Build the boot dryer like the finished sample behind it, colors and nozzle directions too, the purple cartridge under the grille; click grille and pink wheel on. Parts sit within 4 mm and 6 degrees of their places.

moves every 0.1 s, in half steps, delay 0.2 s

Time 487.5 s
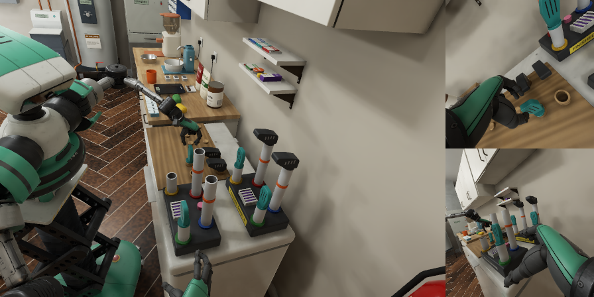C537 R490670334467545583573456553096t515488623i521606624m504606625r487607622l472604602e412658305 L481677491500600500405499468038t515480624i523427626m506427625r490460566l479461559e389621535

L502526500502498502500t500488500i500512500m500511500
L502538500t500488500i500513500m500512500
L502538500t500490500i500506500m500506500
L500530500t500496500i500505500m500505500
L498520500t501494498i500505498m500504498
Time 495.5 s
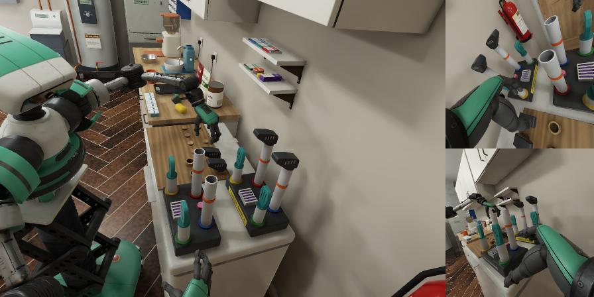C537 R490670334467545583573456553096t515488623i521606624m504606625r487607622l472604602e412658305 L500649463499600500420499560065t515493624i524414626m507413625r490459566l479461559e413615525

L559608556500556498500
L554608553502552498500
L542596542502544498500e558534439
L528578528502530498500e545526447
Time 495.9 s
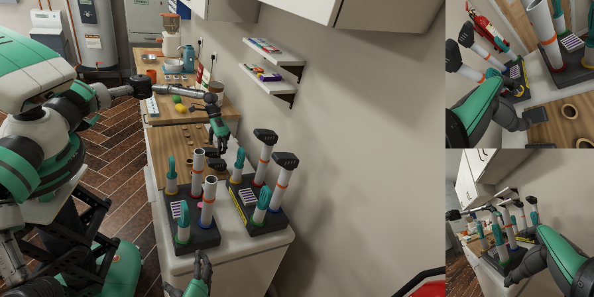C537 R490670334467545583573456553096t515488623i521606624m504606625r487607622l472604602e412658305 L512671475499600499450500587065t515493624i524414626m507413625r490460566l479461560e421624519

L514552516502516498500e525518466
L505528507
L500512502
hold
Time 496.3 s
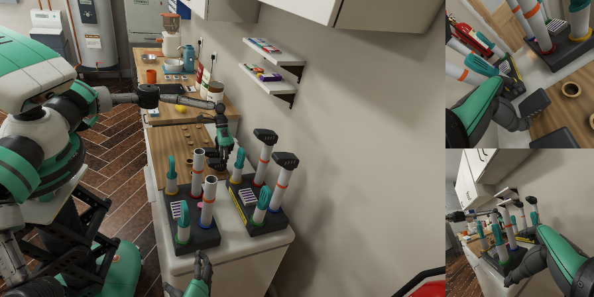C537 R491670334467545583573456553096t515488623i521606624m504606625r487607622l472604602e412658305 L518685480499600500467500595065t515493624i524414626m507413625r490460566l479461560e430630508

L500502500500500500500
hold
hold
hold
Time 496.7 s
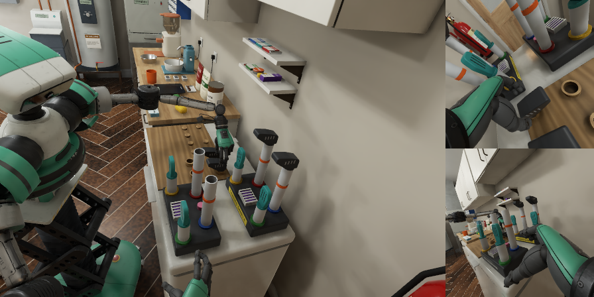C537 R490670334467545583573456553096t515488623i521606624m504606625r487607622l472604602e412658305 L518686480500600500467500595065t515493624i524414626m507413625r490460566l479461560e431631507

L500512500t500496500i499502500m499503500
L502528500500502500500t500491500i499508500m499508500
L502540500t500487500i500511500m500512500
L500538500t500488500i500511500m500512500
L498530500t500497500i500502500m500502500
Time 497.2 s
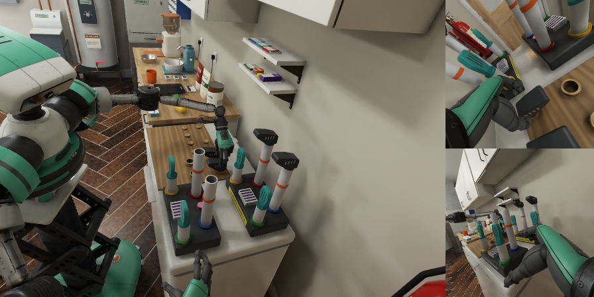C537 R490670334467545583573456553096t515488623i521606624m504606625r487607622l472604602e412658305 L518689480500600500468500595058t515490624i523416626m506416625r490460566l479461560e431632506

L498520500t501482496i499509498m500508498r500500498l500499498
L500512500t503465489i498517496m499516495r500500497l500500497
Lt505456481i498524493m499522492
Lr500500497l501500497
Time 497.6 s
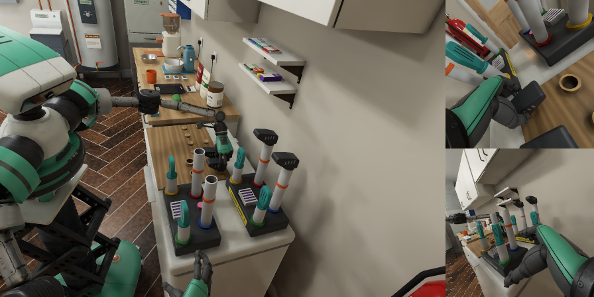C537 R490670334467545583573456553096t515488623i521606624m504606625r487607622l472604602e412658305 L518696480499600500468500595039t515479624i523425625m506425625r490459566l479461559e432635505

Lt505456480i498525492m500523491r499500497
Lt505458482i498524493m500522492l501499498
Lt504463485i498522494m499520493r500500497l500500498
L500502500t503469490i498517496m499516495l500500498
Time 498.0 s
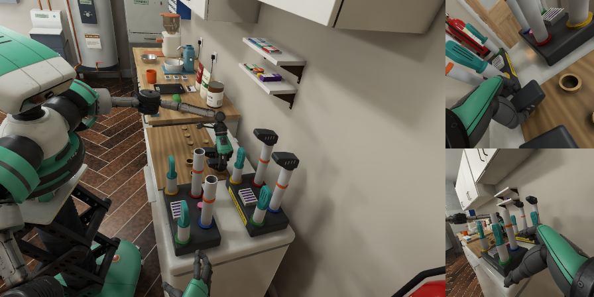C537 R490670334467545583573456553096t515488623i521606624m504606625r487607622l472604602e412658305 L518696480500600500468500595035t515477624i524427625m506427625r490460562l479461556e432635505

L500494500t502477494i498513498m499512497r500499497l500500498
L500484500t502481495i498511498m499511497r500499497l500499498
L500468500t501483496i499510498m499509498
L498454498t501485497i499509498m500508498r500499498l500499499
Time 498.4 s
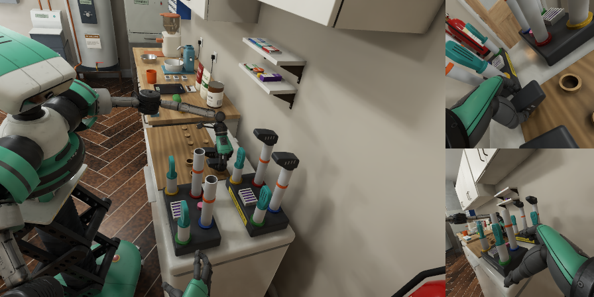C537 R490670334467545583573456553096t515488623i521606624m504606625r487607622l472604602e412658305 L518696480499600500468500595036t515478624i524426625m507426625r490460559l479461553e432635505

L497424492t501482496i499510498m500509498l500499499
L495396482t502476494i499512498m500511497r499499499e494454517
L493376463t503472492i499514497m499513496r499499499e494446515
L488374445t503471492l500499500e495446509
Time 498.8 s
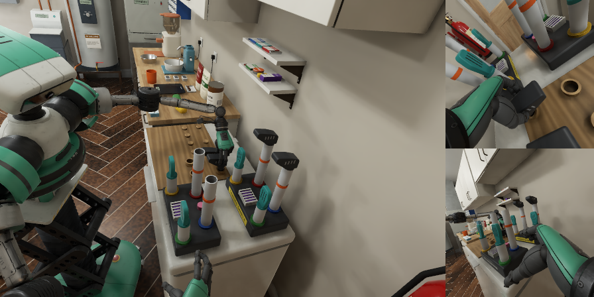C537 R490670334467545583573456553096t515488623i521606624m504606625r487607622l472604602e412658305 L518686480500600500468500595037t515479624i524427625m506427625r490458556l478459551e431631507

L485378425t503472492
L484386413t502474492r500499500
L482396402t502475493i498513497m500512496
L481402394t502476493i498512497
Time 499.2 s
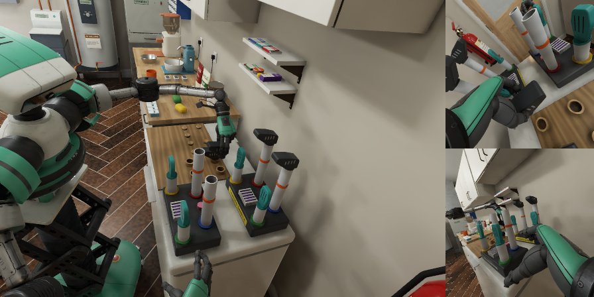C537 R490670334467545583573456553096t515488623i521606624m504606625r487607622l472604602e412659305 L516661469500600500468500595036t515478624i524427625m506427625r490457556l478458551e430620509

L480410388t502477494m500511497e521456463
L479416384e518454457
L477424380e521460450
L476428376e522458440
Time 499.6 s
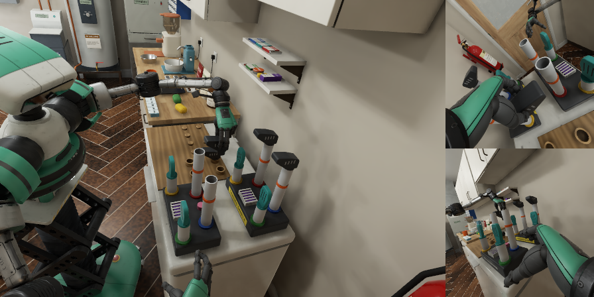C537 R490670334467545583573456553096t515488623i521606624m504606625r487607622l472604602e412659305 L512641448500600500468499595037t515479624i523427625m506427625r490457556l478458551e434612503

L476440372
L477442370
L477456368
L476466374500500498500e513470419
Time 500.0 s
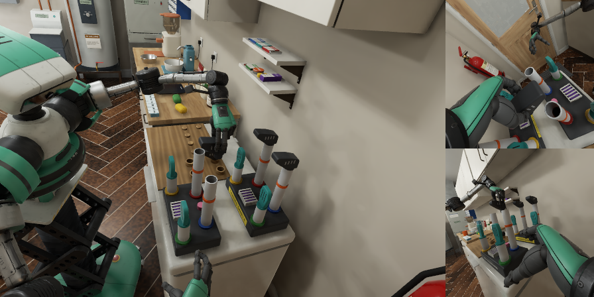C537 R490670334467545583573456553096t515488623i521606624m504606625r487607622l472604602e412658305 L508626423499600501468499595037t515479624i523427625m506427625r490457556l478458551e438604491

L480492400
L486510433
L496518470
L499512492
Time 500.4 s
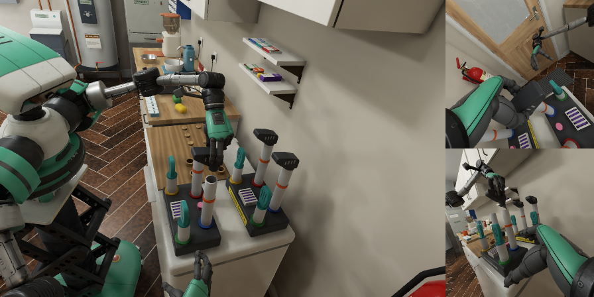C537 R490670333467545583573456553096t515488623i521606624m504606625r487607622l472604602e412658305 L503620397500600501468499595037t515479624i523427625m506427625r490457556l478458551e441598475

L500508502
hold
hold
L500500500
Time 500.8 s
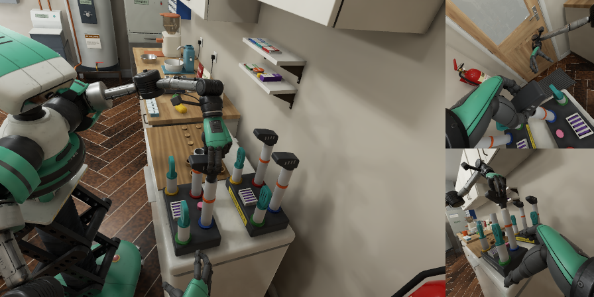C537 R490670334467545583573456553096t515488623i521606624m504606625r487607622l472604602e412658305 L503623393500600501468499595037t515479624i523427625m506427625r490457556l478458551e442600474

hold
hold
hold
hold
L498502500500502500500
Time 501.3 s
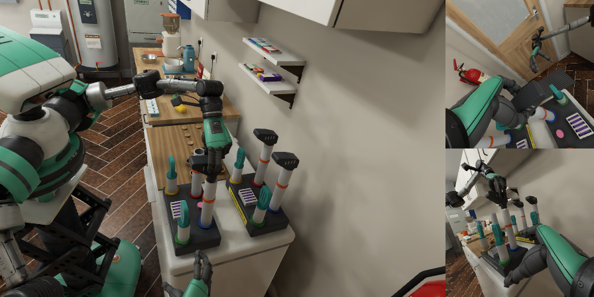C537 R490670334467545583573456553096t515488623i521606624m504606625r487607622l472604602e412658305 L503623393500600500468500595037t515479624i523427625m506427625r490457556l478458551e442600474

L500504502
L500508502500502500500
L500510502
L500512500
L500512500
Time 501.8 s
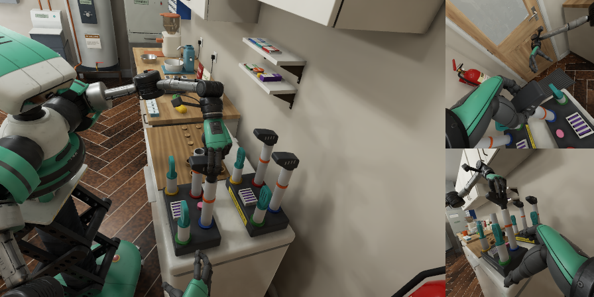C537 R490670334467545583573456553096t515488623i521606624m504606625r487607622l472604602e412658305 L503624394500600500469500595037t515479624i523427625m506427625r490457556l478458551e442600474

L498510500
L498510500
L500510500
L502512500
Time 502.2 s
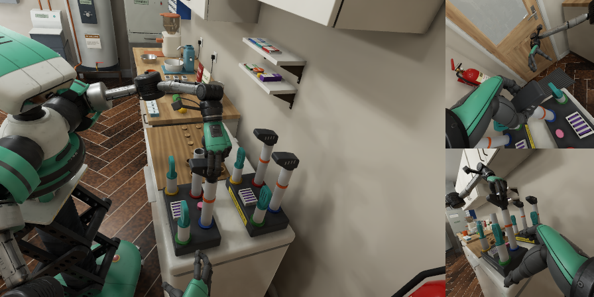C537 R490670334467545583573456553096t515488623i521606624m504606625r487607622l472604602e412658305 L503626394500600501470500595037t515479624i523427625m506427625r490457556l478458551e442602475

L500510500i500511498
L500510500
L500510500
L500512500
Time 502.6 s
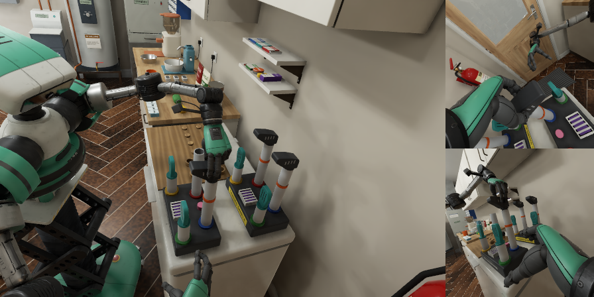C537 R490670334467545583573456553096t515488623i521606624m504606625r487607622l472604602e412658305 L503629394500600500470500595037t515479624i523427625m507427625r490457556l478458551e443603475

L498508500t502478494
hold
L500504502
hold
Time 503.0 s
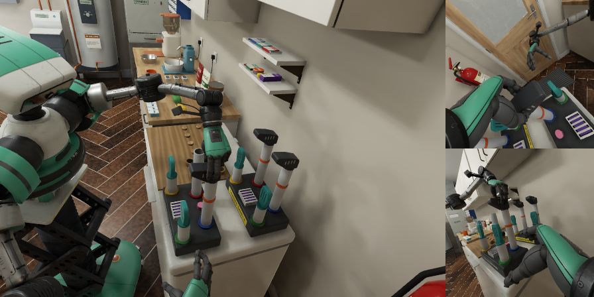C537 R490670334467545583573456553096t515488623i521606624m504606625r487607622l472604602e412658305 L503631394500600500470500595037t515478624i524427625m507427625r490457556l478458551e443604476

hold
Lt502477494m499512496
Lt501488498i499506499m499506498
L500502500t500501500i500501500m500500501
L502500500i500499500m500499500
L502498500t500501500i500498500m500498500
L500492502t500501500i500497500m500498500
L498482500t500502500i500497500m500497500
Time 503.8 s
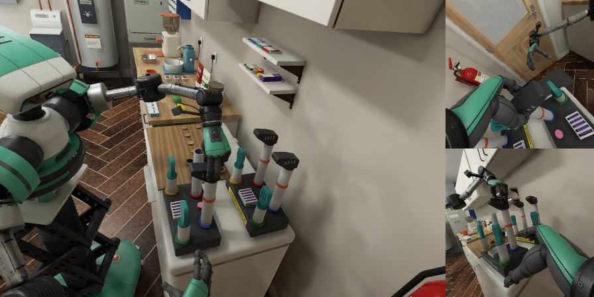C537 R490670334467545583573456553096t515488623i521606624m504606625r487607622l472604602e412658305 L503631394500600500470500595040t515481624i524426626m506426626r490457556l478458551e443604476

L498470500t500508500i500493500m500492500r500502503l501502502e497484492
L498460500t500512500i500489500m500489500r500501503l500501503e494474489
L501444506i500491500r500502506l501502505
L501424518r500500504l500501504
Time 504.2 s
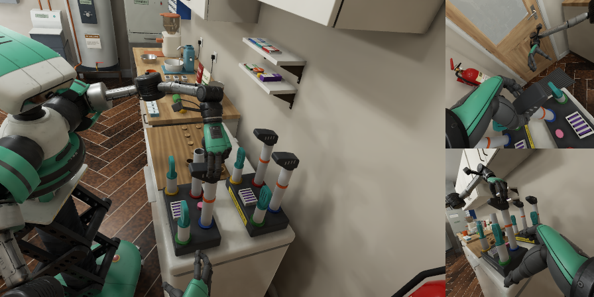C537 R490670334467545583573456553096t515488623i521606624m504606625r487607622l472604602e412658305 L503627394500600500470500595051t515485624i524420626m506420626r490458558l478459552e443602475

L503422546r500500503
L505448580r500500502l500500502
L508486610r500500502e488504568
L510520628r500500502l501500502e486520587
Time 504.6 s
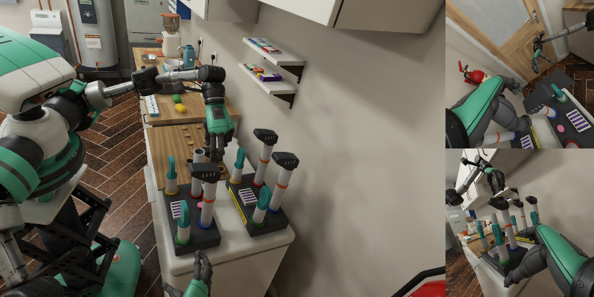C537 R490670333467545583573456553096t515488623i521606624m504606625r487607622l472604602e412658305 L504613400500600500470500595065t515493624i524413626m506413625r490459562l478460557e441596473

L511546630r500500502e477532596
L510560626i499500500
L507568620r500501501l500501501
L507574616r500501501
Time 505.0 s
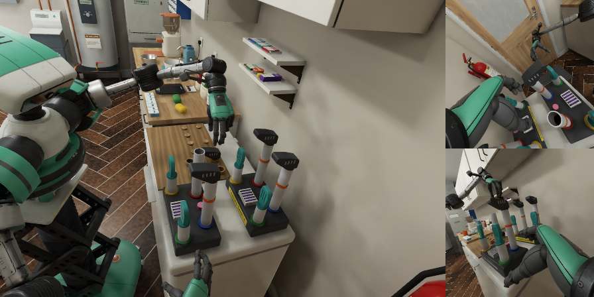C537 R490670334467545583573456553096t515488623i521606624m504606625r487607622l472604602e412658305 L506618425501600500470500595066t515494624i524413626m506413625r490459565l479460559e437600490

L508578614e469538565
L508582614500498502500
L508584612
L507586608
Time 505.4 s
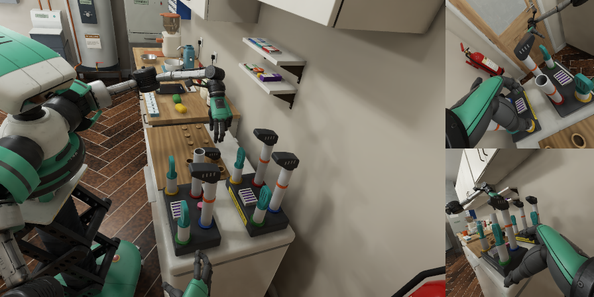C537 R490670334467545583573456553096t515488623i521606624m504606625r487607622l472604602e412658305 L507633449500600500469500595066t515494624i523413626m506413625r490460566l478461560e432609505

L509588606
L509590604
L509592602e480530519
L506596600e484526514
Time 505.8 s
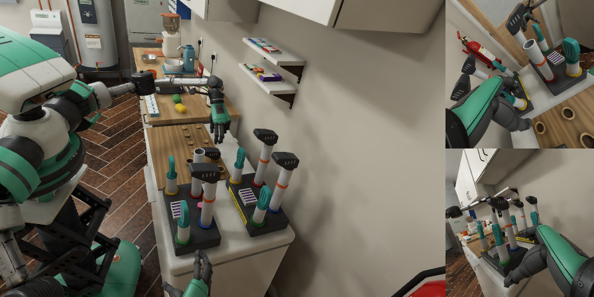C537 R490670334467545583573456553096t515488623i521606624m504606625r487607622l472604602e412658305 L509651472500600500469500595066t515494624i523413626m506413625r490460566l478461560e426617514

L508598596
L507600592
L507590574
L503574552
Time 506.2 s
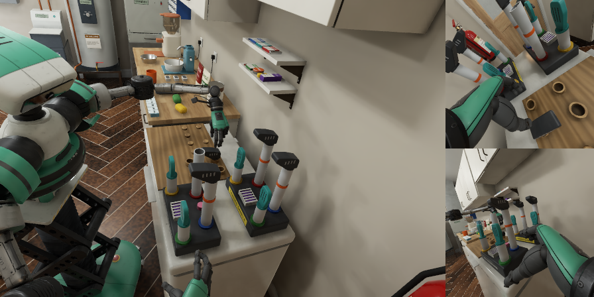C537 R490670334467545583573456553096t515488623i521606624m504606625r487607622l472604602e412659305 L510669490500600500469500595066t515494624i523413626m506413625r490460566l478461560e423624517

L502550526
L499528510
L498512502
L500504500
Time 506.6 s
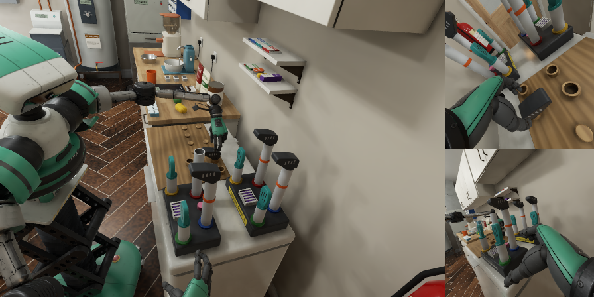C537 R490670334467545583573456553096t515488623i521606624m504606625r487607622l472604602e412659305 L511685501499600500469500595066t515494624i523413626m506413625r490460566l478461560e425630514

hold
hold
hold
L500514500500498500500t500494500i500505500m500506500
L500528500t500489500i500511500m500511500
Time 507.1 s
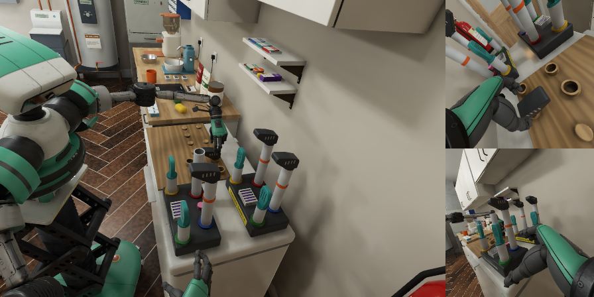C537 R490670334467545583573456553096t515488623i521606624m504606625r487607622l472604602e412659305 L511686502500600500469500595066t515494624i523413626m506413625r490460566l478461560e425630514

L500540498t500488500i500511500m500512500
L502538498t500489500i500512500m500511500
L500532500t500496500i500505500m500506500
L500520500t500502500i500505500m500501500
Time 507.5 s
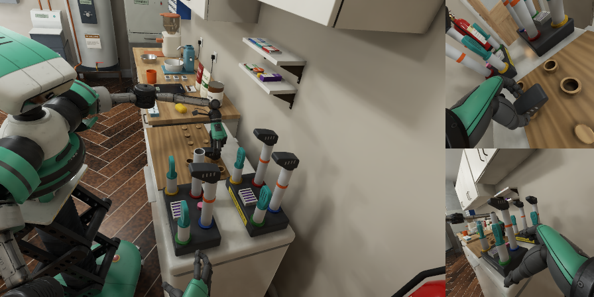C537 R490670334467545583573456553096t515488623i521606624m504606625r487607622l472604602e412659305 L511692501499600500468500595044t515483624i523424626m506424626r490460566l478461560e425633514

L500512502t501484496i499508498m500508497r500500499l501499499
Lt503465489i499516496m499516494r500500497l501499497
Lt505454481i498522493m499522491
Lt505458483r500500497l501500497
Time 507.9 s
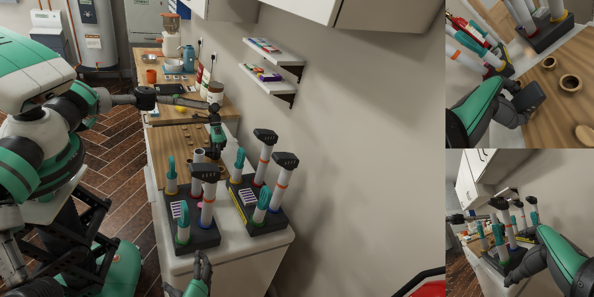C537 R490670334467545583573456553096t515488623i521606624m504606625r487607622l472604602e412659305 L511696501500600500468500595037t515480624i523428625m507428625r490460565l479461559e426635512

Lt504459484i497523493m499522492r500500497l501500498
Lt504464487i498520494m499520493l500500498
L500500500t503471491i498516496m499516495r500500497l500500498
L500492500t502479495i499512498m499512497l500500498
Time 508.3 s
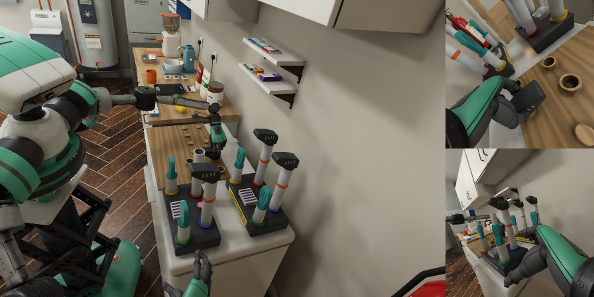C537 R490670334467545583573456553096t515488623i521606624m504606625r487607622l472604602e412659305 L511696501500600500468500595036t515479624i523428625m507428625r490460562l479460555e426635512

L498482500t501485497i499509499m499509498r500499497l500499498
L500468500t501489498i500507499m500507498r500499497l500499498
L498454500t501492499i500505499m500506499l500499498e495474511
L497424490t501492499i500504499m500505499r500499499
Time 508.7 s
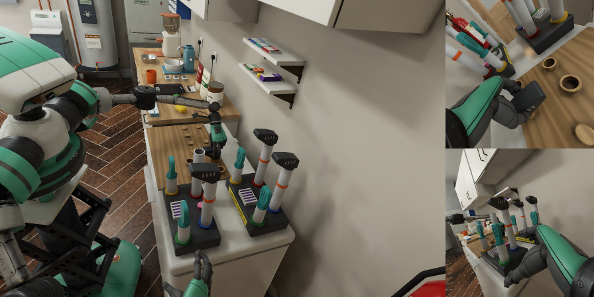C537 R490670334467545583573456553096t515488623i521606624m504606625r487607622l472604602e412659305 L511695501500600500468500595037t515480624i523428626m506428626r490460559l479460553e426634513

L493396477t501487498i499506499m500506498l500499499
L488376455t501480496i499508498m500508497r499498499
L481372436t501478495i499510498m499510497
L476378419t501478495e484458514
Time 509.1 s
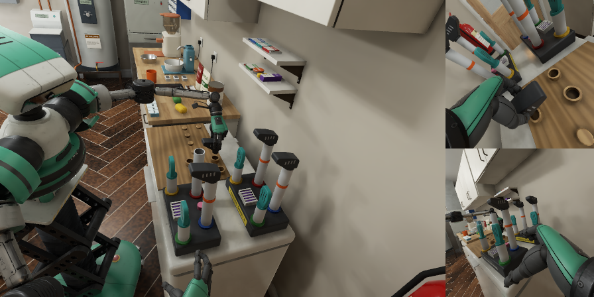C537 R490670334467545583573456553096t515488623i521606624m504606625r487607622l472604602e412659305 L510677498500600500468500595038t515481625i524428626m507429626r490458557l478459551e424628516

L473386411500498500500e487458510
L472394403t502479495m500510497e498464500
L471400397e503468493
L470404391t502481496e514466484
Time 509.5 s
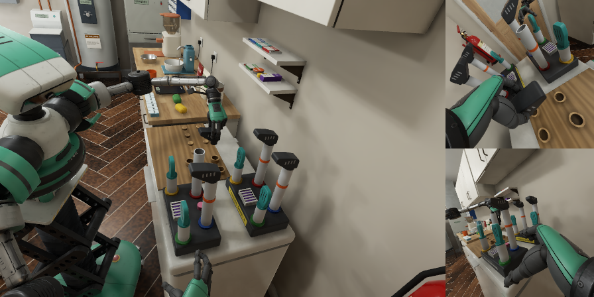C537 R490670334467545583573456553096t515488623i521606624m504606625r487607622l472604602e412658305 L505653482500600501467499594037t515480624i524429626m506429626r490457556l478458551e420619519

L468410387e517466479
L467414382e520464471
L467422380e523464466
L466430378e530464457
